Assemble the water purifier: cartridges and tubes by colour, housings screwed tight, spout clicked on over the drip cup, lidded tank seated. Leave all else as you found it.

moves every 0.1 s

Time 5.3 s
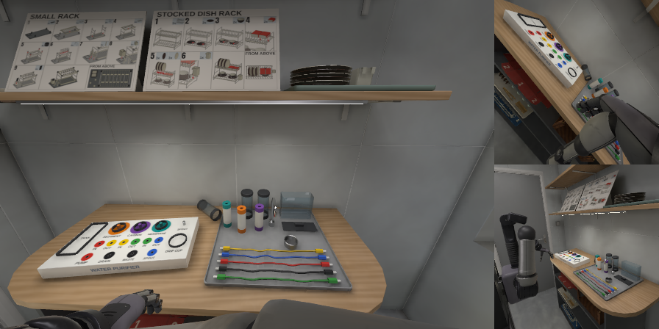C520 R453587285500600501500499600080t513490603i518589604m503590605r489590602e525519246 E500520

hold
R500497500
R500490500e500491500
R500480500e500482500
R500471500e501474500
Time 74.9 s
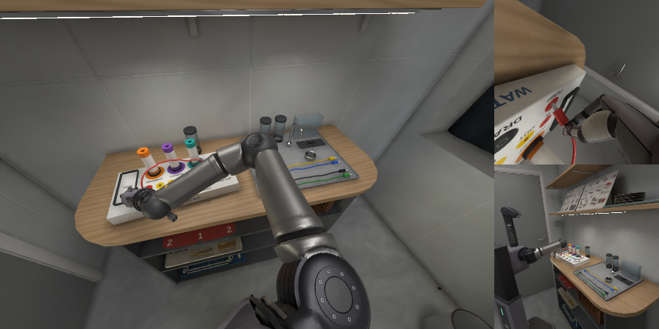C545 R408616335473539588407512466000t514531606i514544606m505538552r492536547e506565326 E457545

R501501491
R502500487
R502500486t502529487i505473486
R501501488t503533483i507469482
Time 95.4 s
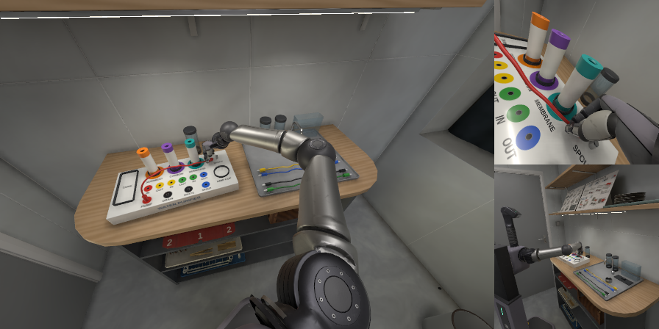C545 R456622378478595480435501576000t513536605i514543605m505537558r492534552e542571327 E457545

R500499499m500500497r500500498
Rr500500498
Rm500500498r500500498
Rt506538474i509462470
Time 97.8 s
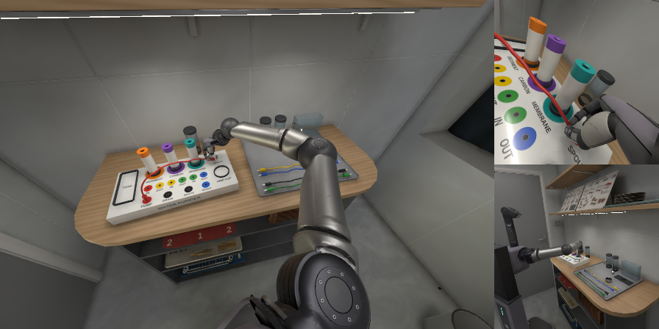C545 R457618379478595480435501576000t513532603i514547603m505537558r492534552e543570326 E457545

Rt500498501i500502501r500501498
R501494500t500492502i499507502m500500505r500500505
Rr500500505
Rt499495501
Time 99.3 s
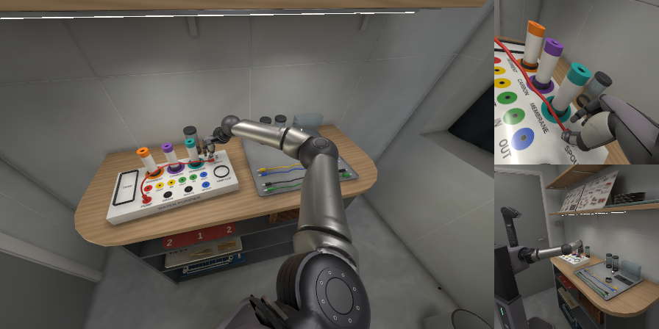C545 R457617379477595480434500575008t512524605i513554606m505537562r492534555e543569326 E457545

R494518494
R496512496
R498506497
hold
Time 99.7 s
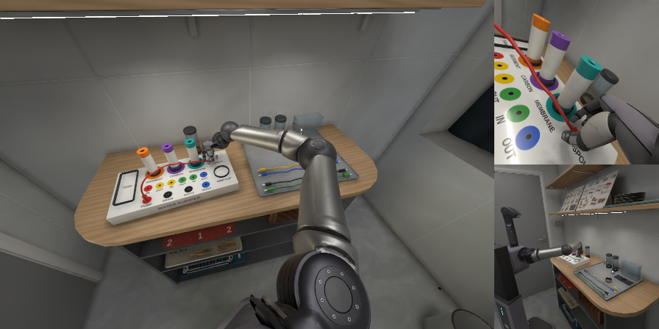C545 R456622378477595480434499575008t512524605i513554606m505537562r492534555e543570327 E457545

Rt500505500i500495500
Rt500506500i500494500
Rt500506500i500494500
Rt500505500i501493500
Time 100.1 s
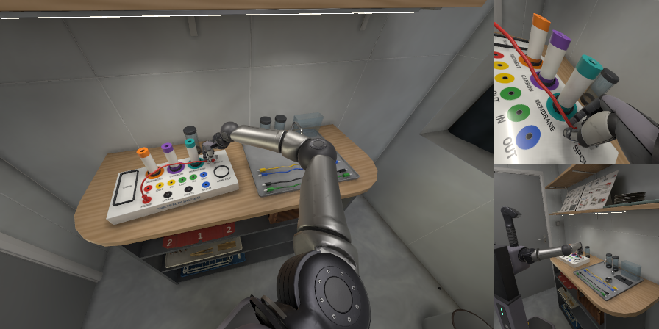C545 R456622378477595480434499575000t512530605i513549606m505537562r492534555e543571327 E457545

Rt500505500i501494500
Rt500506500i501493499
Rt500507500i501492498
Rt500509499
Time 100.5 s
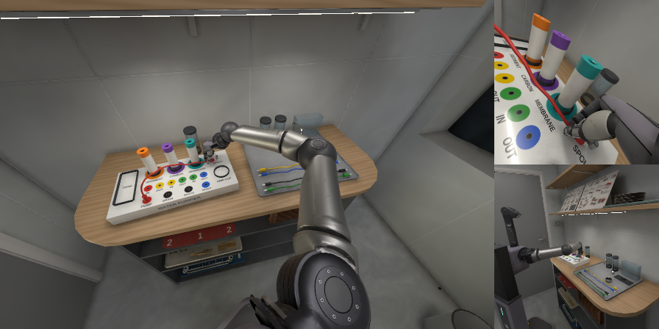C545 R456622378477595480434499575000t512532606i513547606m505537562r492534555e543571327 E457545

Rt501513495i502485495
Rt504532485i507468483m500500498r500500498
Rt507546471i511456467m500500497
Rt508549466i512455462r500500498
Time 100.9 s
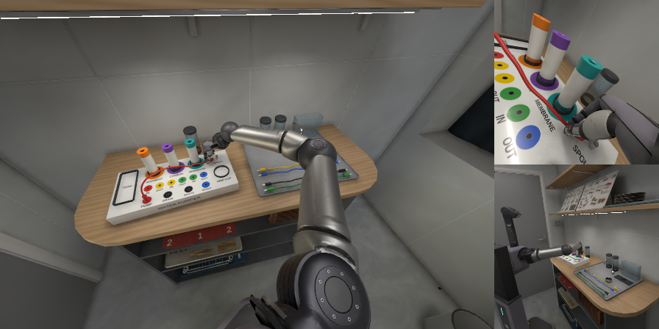C545 R456622378477595480434499575000t513533606i513547606m505537560r492534553e543571327 E457545

Rm500500497r500500498
Rr500500498
Ri512453462m500500497r500500498
Rr500500498
Rm500500497r500500498
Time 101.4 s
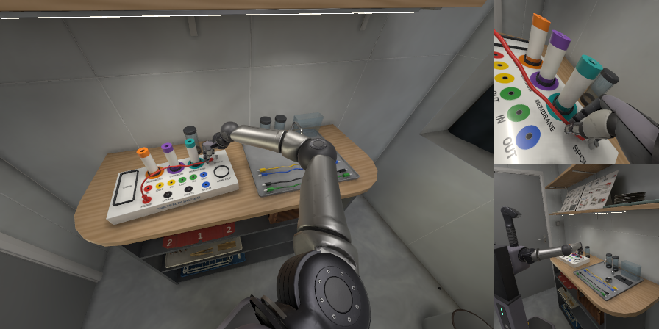C545 R456622378477595480434499575000t513535606i513548607m506537556r492534551e543571327 E457545

Rr500500498
Rm500500498r500501498
R500493498i512452462m500501498r500501498
R500482495
R501474482498503503500r500501499
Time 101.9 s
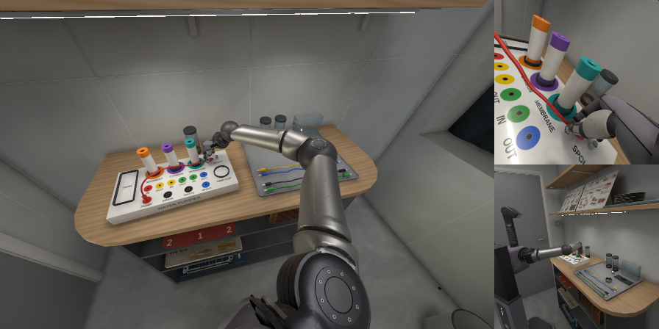C545 R456620378477595480434499575000t513535606i513548607m506538553r492535548e543570326 E457545

R503474461496506507500r500501499
R502480441493510511500
R497485427491513514500
R485488423489515517500e528508488
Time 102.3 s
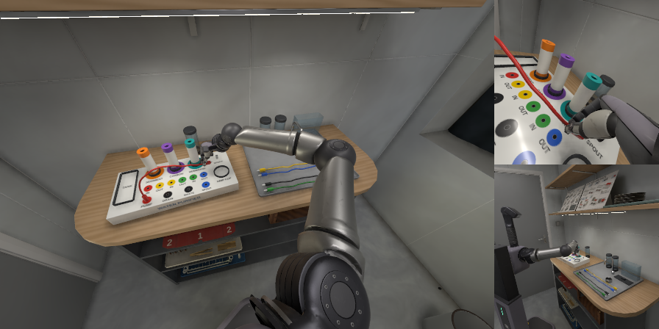C545 R456613363466591478441498581000t513535606i513548607m506538553r492536547e553569323 E457545

R470490425488516518500i512452462e512506495
R454490435488516518500e487502506
R440490447488516518500
R431490459489515517500
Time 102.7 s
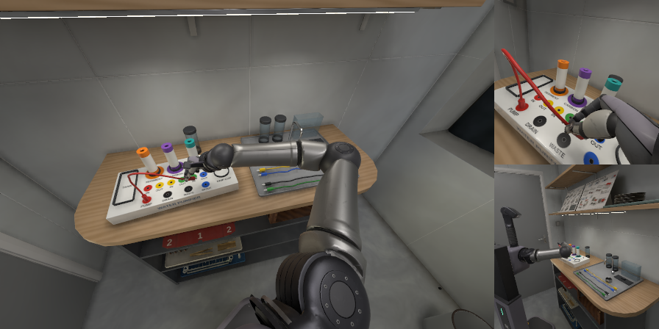C545 R444610342445580476457498590000t513535606i513548607m506538553r492536547e553570323 E457545

R424491468489515517500
R422492479490514517500
R422494491490515517500
R428502506491513514500i512452462
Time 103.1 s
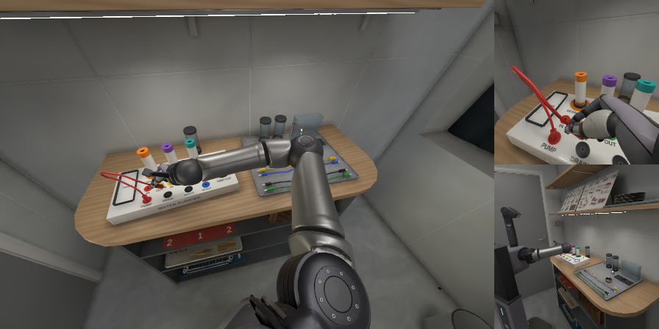C545 R419607334428566477472502596000t513535606i513548607m506538553r492536547e532569329 E457545

R437513520494509510500
R451521526497505506500
R467524522
R482520514
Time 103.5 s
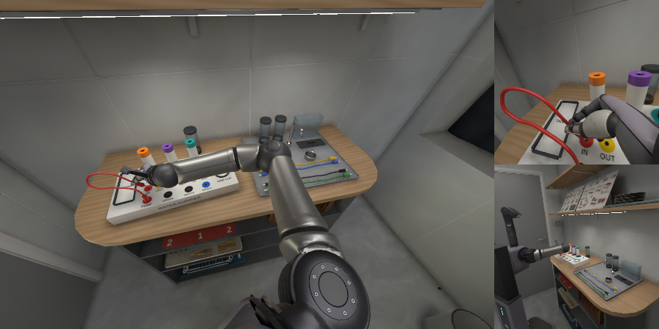C545 R401612340421558480479505598000t513535606i513548607m506538553r492536547e515574329 E457545

R492513506500501500500
R497506502
Ri512452462
hold
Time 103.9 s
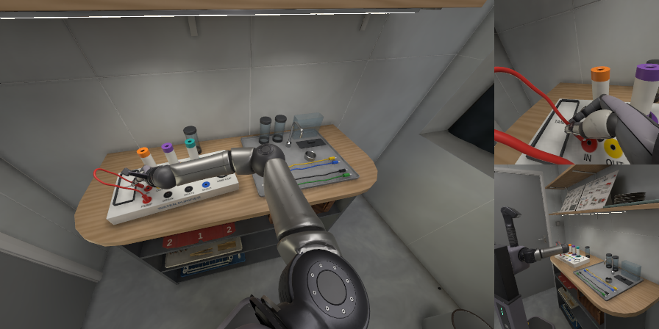C545 R399615342421557480479505598000t513535606i513548607m506538553r492536547e513576328 E457545

hold
hold
hold
hold
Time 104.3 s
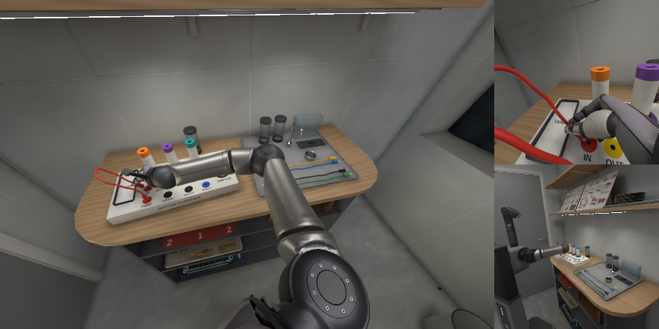C545 R399615342421557480479505598000t513535606i513548607m506538553r492536547e513576328 E457545

hold
R507500502496500505500i512452462
R512501504493500510500
R513502505493500510500
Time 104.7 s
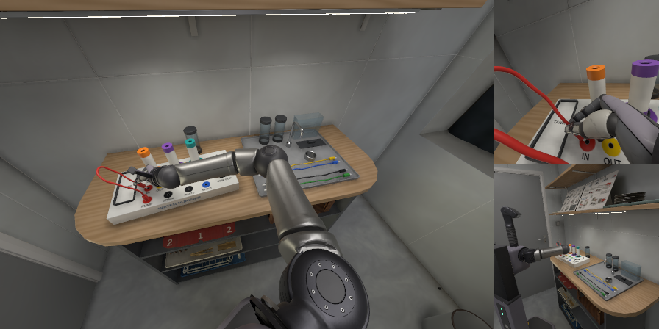C545 R401615343417552478479508597000t513535606i513548607m506538553r492536547e515577329 E457545

R508502502
R503502500
R500503499
R503503500
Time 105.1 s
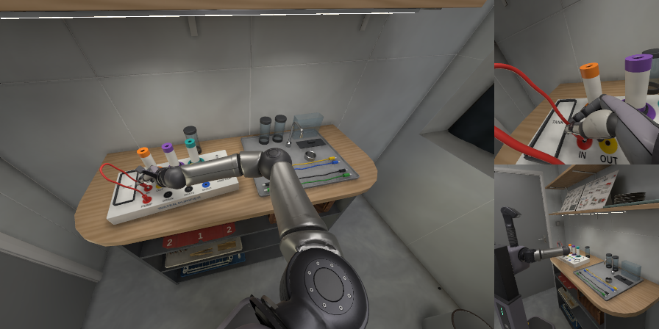C545 R402616344415548477478510597000t513535606i513548607m506538553r492536547e518580329 E457545

R506501503i512452462
R509501504
R509502505
R507503504
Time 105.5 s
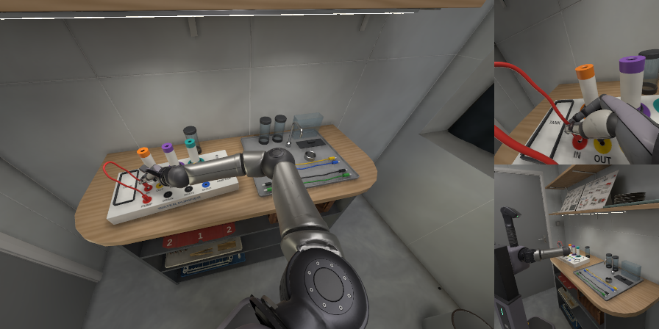C545 R405616345415548477478509597000t513535606i513548607m506538553r492536547e520580329 E457545

hold
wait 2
Ri512452462
hold
R499501499
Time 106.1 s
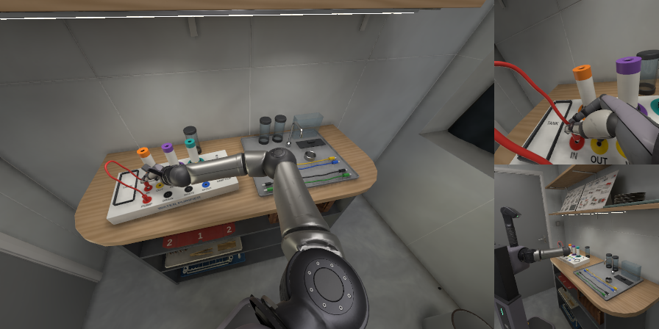C545 R405616346415548477478509597000t513535606i513548607m506538553r492536547e521580329 E457545

R499497499
R499495499
R499495499
hold
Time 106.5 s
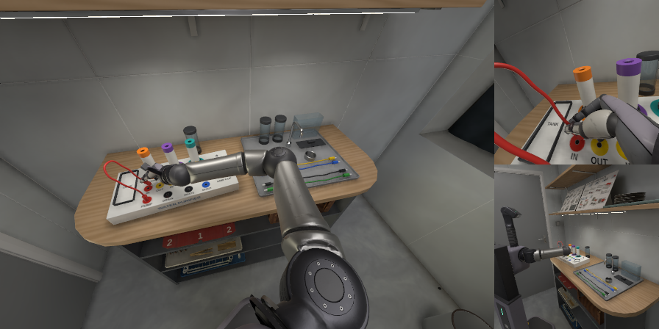C545 R405615346415548477479510597000t513535606i513548607m506538553r492536547e521579329 E457545

hold
Ri512452462
hold
hold
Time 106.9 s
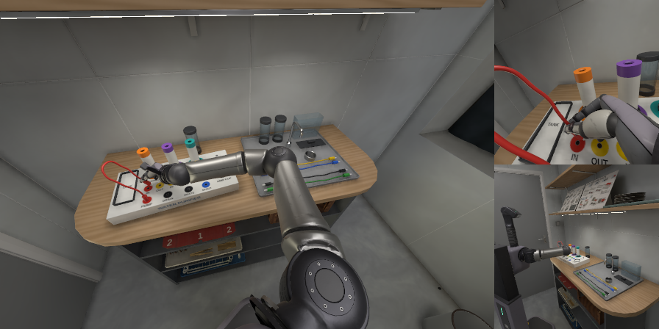C545 R405614346416548477479510597000t513535605i513548607m506538553r492536547e521579329 E457545

hold
hold
hold
R497499497499501502500
R495499495497501504500i512452462
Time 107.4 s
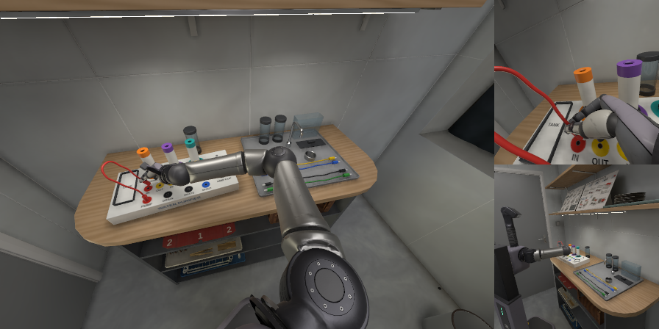C545 R405614346415547477479510597000t513535605i513548607m506538553r492536547e521579329 E457545

R493500494496501505500
R494500494496501505500e499514499
hold
R498500497
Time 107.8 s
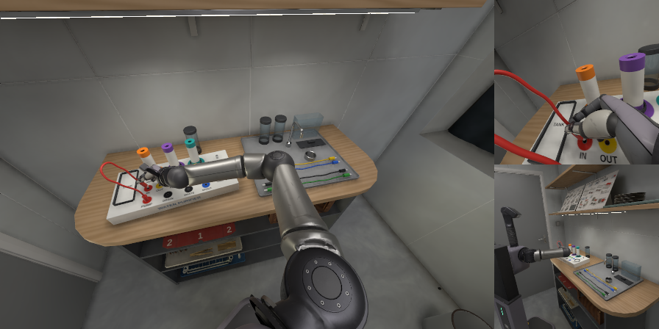C545 R403614344413542476479513597000t513535605i513548607m506538553r492536547e520582329 E457545

hold
hold
Ri512452462
hold
R500499499499500501500
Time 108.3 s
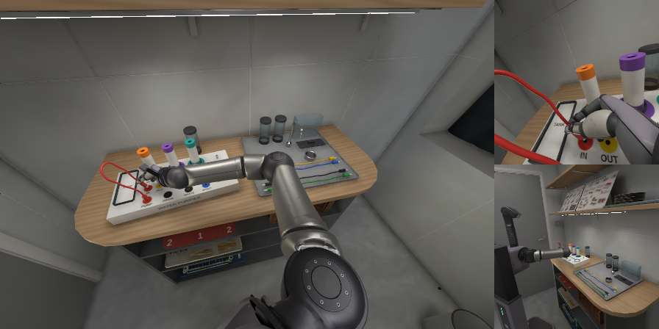C545 R403614344412542476479513597000t513535605i513548607m506538553r492536547e520583329 E457545

R500499500498501502500
R501499500498501504500e504510499
R501499501497501504500
R501500500498501504500e505512499
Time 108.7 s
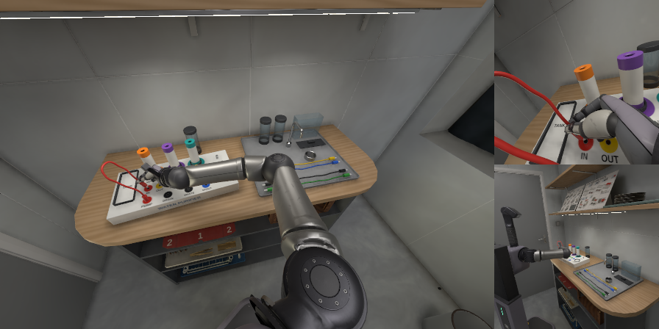C545 R403614345411539476480515597000t513535605i513548607m506538553r492536547e521585329 E457545

Ri512452462
R500500499
hold
hold
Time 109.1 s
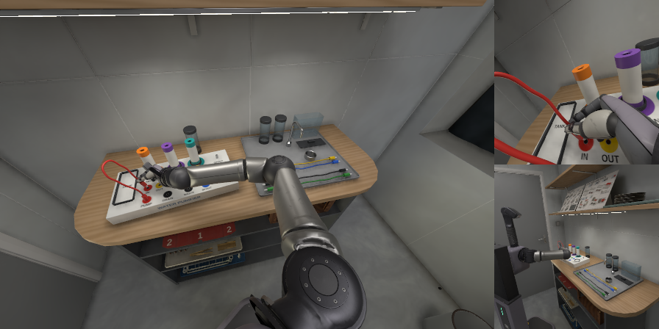C545 R403614345410536476480515597000t513535605i513548607m506538553r492536547e522586329 E457545

hold
R500500498e501505499
R499502497e502509498
R499504497i512452462e500511498
R500506498e501510498
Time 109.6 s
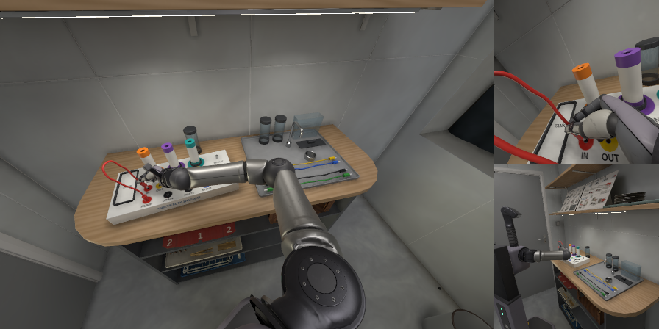C545 R403615344410536476480515597000t513535605i513548607m506538553r492536547e522589328 E457545

R503506501e503507499
R506504504e507505499
R506503504e505501500
R504502502e504500500
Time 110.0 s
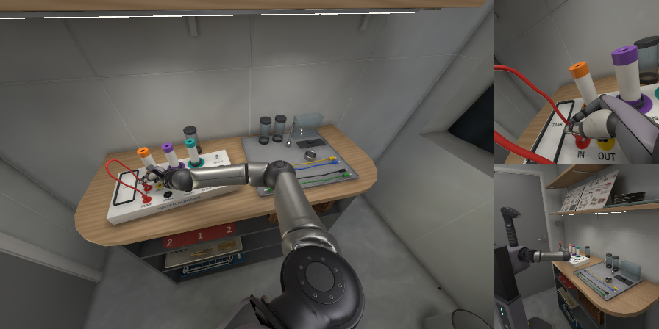C545 R404616346410536476480515597000t513535606i513548607m506538553r492536547e523591328 E457545

Re502500500
Ri512452462
hold
hold
R501505500
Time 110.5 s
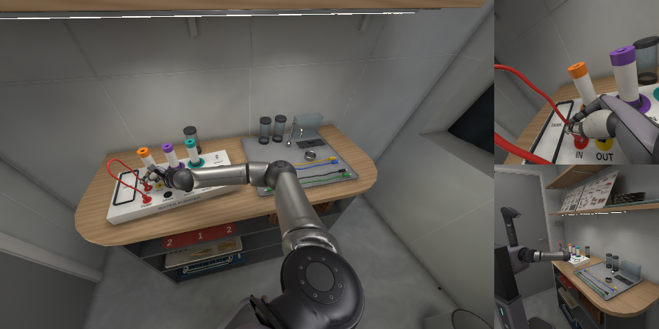C545 R405616346410536476480515597000t513535606i513548607m506538553r492536547e523591328 E457545

R502508500e502506499
R502511500e501510498
R501513500e502513497
R500514500i512452462e500512497
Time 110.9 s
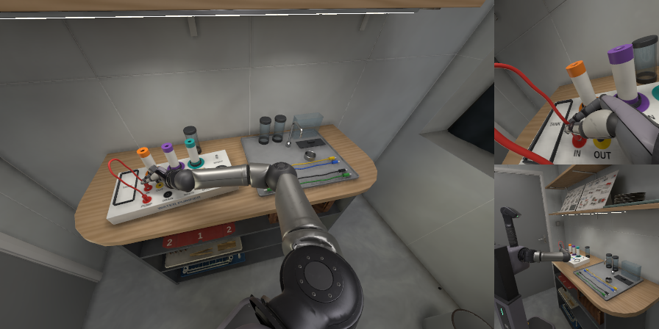C545 R405617346410536476480515597000t513535605i514548607m506538553r492536547e523593328 E457545

R499515501
R499513501
hold
hold
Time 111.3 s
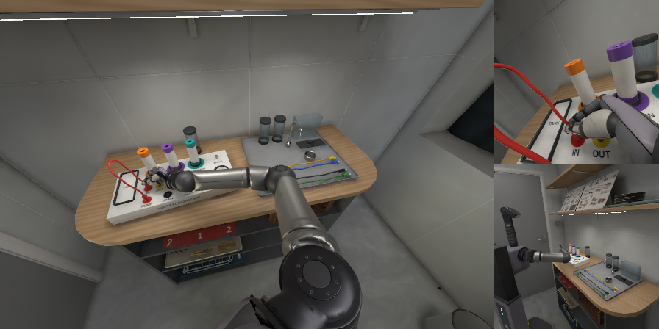C545 R405619347410535476480514597000t513535605i514548607m506538553r492536547e523595328 E457545

R499511500499500498500
hold
Ri511452462
hold
